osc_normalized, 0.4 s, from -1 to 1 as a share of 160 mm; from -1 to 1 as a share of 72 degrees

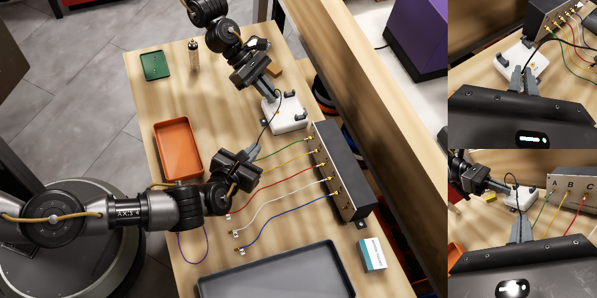R 647 241 880, 19 92 -34, 98 -21 0, 1. L 639 426 859, 78 -23 -59, -29 -96 -1, 8. Camera 770 -270 1758, -19 47 -86, 94 35 -1

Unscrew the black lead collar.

[0.002, -0.001, -0.002, 0.000, 0.000, 0.000, 1.00, 0.000, -0.008, -0.005, -0.005, 0.002, 0.448, 1.00]
